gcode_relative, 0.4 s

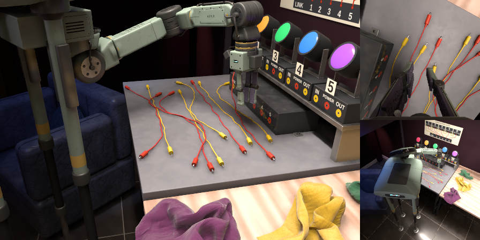R 543 -415 135, -1 -9 -100, -100 9 0, 26. Base. Camera -224 -979 516, 60 67 -44, 75 -66 0

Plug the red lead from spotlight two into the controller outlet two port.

G91 G1 X-23.6 Y-90.7 Z-41.5 A1.5 B-0.2 C-16.5 S26.3
